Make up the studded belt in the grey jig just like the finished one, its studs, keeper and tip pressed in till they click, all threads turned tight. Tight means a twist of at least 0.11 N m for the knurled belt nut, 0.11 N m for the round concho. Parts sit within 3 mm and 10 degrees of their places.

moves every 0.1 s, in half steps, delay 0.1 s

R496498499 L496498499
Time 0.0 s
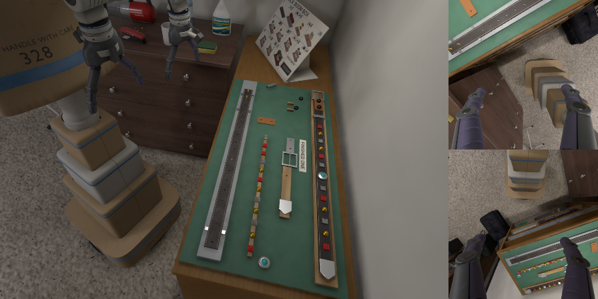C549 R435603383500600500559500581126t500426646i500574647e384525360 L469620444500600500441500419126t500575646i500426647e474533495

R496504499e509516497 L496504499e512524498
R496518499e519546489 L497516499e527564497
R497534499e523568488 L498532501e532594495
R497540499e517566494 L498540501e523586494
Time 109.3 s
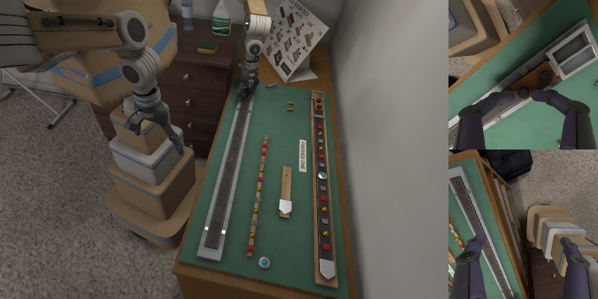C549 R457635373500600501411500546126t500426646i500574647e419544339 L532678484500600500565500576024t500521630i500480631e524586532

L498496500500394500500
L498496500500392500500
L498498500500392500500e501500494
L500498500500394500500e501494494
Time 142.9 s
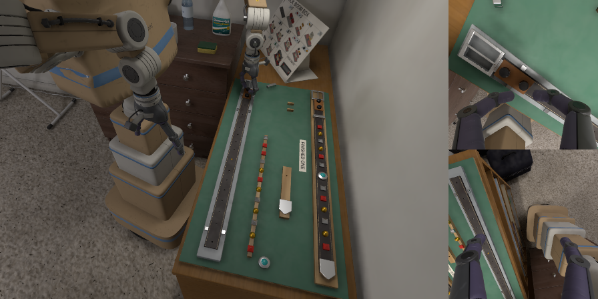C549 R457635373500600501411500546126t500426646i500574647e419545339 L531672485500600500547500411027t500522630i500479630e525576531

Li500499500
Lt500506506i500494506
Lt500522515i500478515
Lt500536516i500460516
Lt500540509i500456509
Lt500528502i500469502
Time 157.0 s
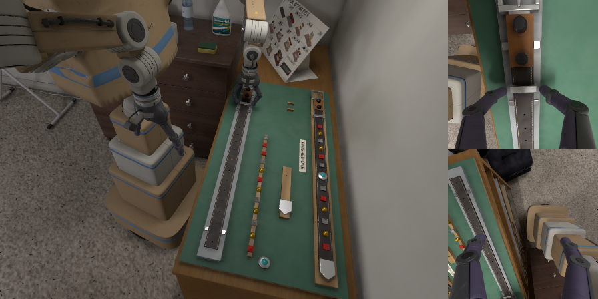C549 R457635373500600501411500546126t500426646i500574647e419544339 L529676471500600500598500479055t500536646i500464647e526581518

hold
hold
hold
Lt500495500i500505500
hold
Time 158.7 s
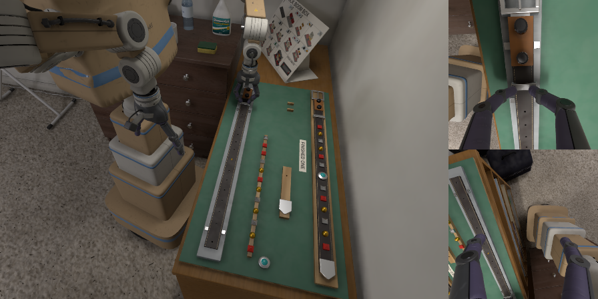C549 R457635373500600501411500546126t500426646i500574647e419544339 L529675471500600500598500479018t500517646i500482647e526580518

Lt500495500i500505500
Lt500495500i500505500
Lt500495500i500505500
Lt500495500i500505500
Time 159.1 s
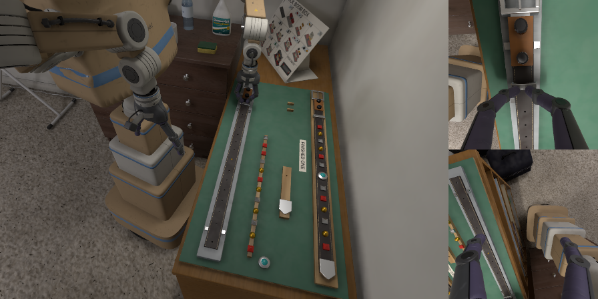C549 R457635373500600501411500546126t500426646i500574647e419544339 L529675471500600500598500479006t500510646i500488647e526580518

Lt500495500i500505500
Li500505500
L498502502t500499500i500502499
L498510502t500493497i500511495
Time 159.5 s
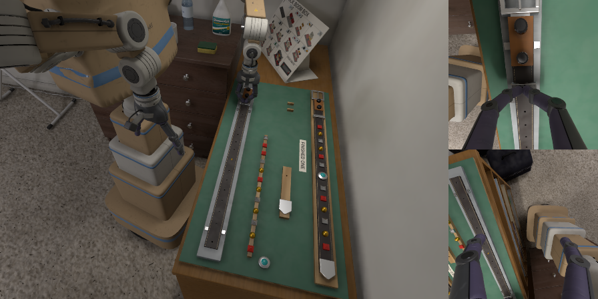C549 R457635373500600501411500546126t500426646i500574647e419544339 L529675471500600500598500479000t500506646i500492647e526580518

L498516500t500496498i500507497
L496524503t500489495i500517493
L496528503t500482491i500526486
Lt500479489i500531482
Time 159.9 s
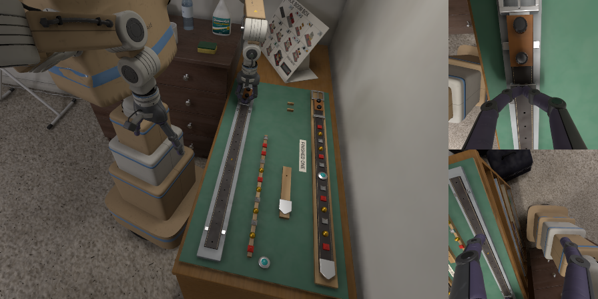C549 R457635373500600501411500546126t500426646i500574647e419544339 L529676471501600500598499479000t500505645i500492646e526581518

Lt500480489
hold
hold
L492520503t500484491i500527485
L492510503t500497497i500512494
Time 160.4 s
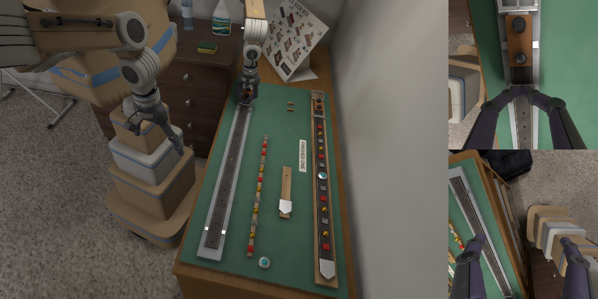C549 R457635373500600501411500546126t500426646i500574647e419545339 L529676471501600500598499479000t500504644i500493645e526581518

L494494503t500512501i500493500
L494476503t500517502i500486502
L496468503i500486502
L496476501
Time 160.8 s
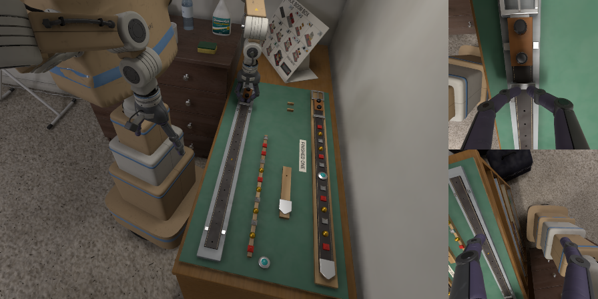C549 R457635373500600501411500546126t500426646i500574647e419545339 L529673471500600500598500479014t500517646i500486646e526580518

L496488501
L498494500
hold
hold
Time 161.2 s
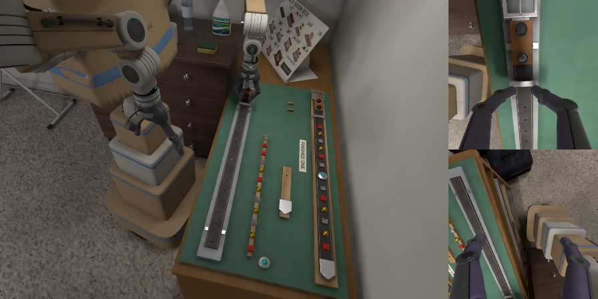C549 R457635373500600501411500546126t500426646i500574647e419544339 L529671471500600500598500479025t500521646i500480647e526578519

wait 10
R496500499t500512500i500488500 L496488503
R495504493 L492474503500502500500
R488514478t500511499i500489499 L483456505500506500500e497466505
R479524463t500507499i500490499 L473442511500510500500e494444511
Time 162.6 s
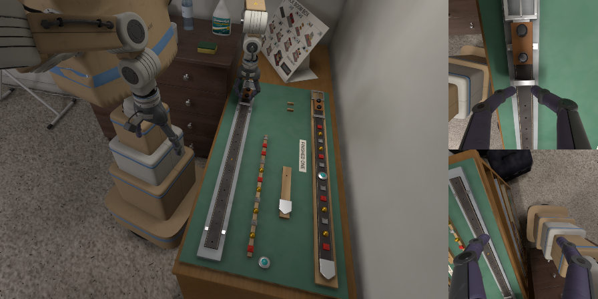C549 R457636372500600501411500546112t500435647i500564647e418545339 L528669471500600500598500479025t500521646i500480647e526577519

R470538444t500506500i500489500 L462426515500516500500e489432516
R467548428t500505500i500488500 L454416516500520500500e482422515
R464556421t500506500i500488499 L448416519500520502500e476424516
R461558417t500507500i500488494 L450416519500520502500e475434519
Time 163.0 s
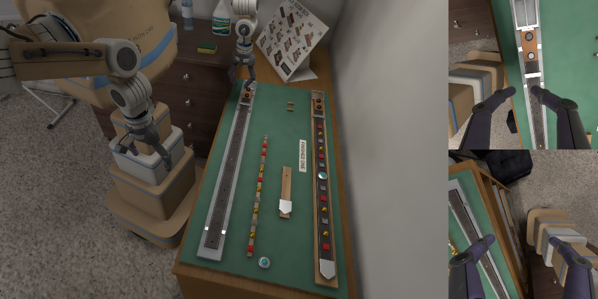C549 R451644360500600501411500546092t500443646i500552647e410553332 L521654474501600499595499468025t500521646i500480647e523562523

R461558417t500508500i500488489 L458426517502516502500e476444516
R462558419t500508500i500487486 L468436514502512502500e473446511
R464556419t500508496i500490489e450558480 L479456508500508502500e479460508
R466552423t500508493i500497494e457556485 L490478504500504502500
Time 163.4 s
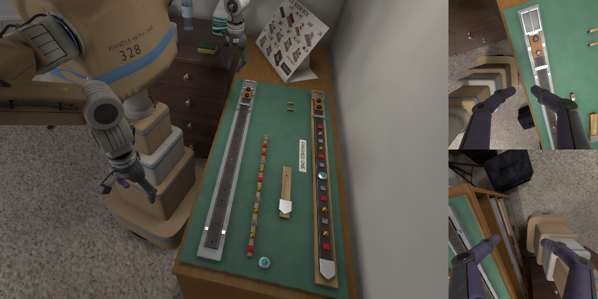C549 R443658342500600502411499546065t500453646i500535636e398564325 L512638477501600500590499457025t500521646i500480647e517549528

R471542438t500508490i500497498e464544490 L496490503
R478528457t500512488
R487514474t500511494i500496499
R494504491t500513499i500482493
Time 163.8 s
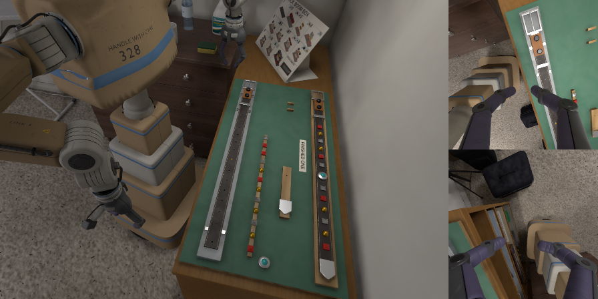C549 R438667329500600502411499546051t500463637i500530630e389574323 L511635477500600500589500455025t500521646i500480647e516546528

R498500500t500496502i500500501
R500498502t500496497i500504502
Rt500499496i500507503
Rt500502497i500504501
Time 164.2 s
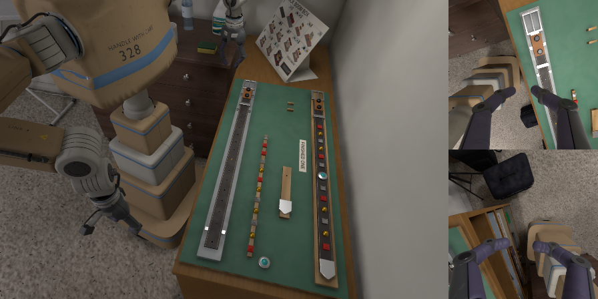C549 R436669326500600501411500546039t500469634i500524630e389574322 L511635478500600500589500455025t500521646i500480647e516546528

Ri500502500
hold
R501496504
R501496506 L499500504
hold
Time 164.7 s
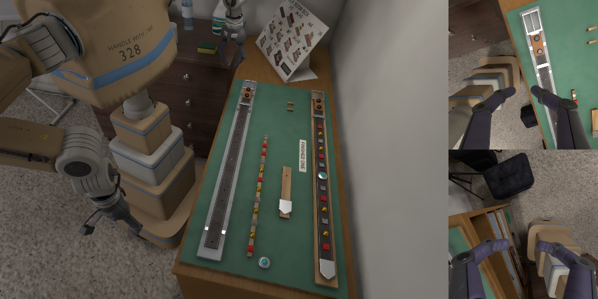C549 R437669326500600501411500546041t500471631i500528631e389574322 L511635478500600500589500455025t500521646i500480647e516546528

hold
hold
B500500503
B500498510
B500495520
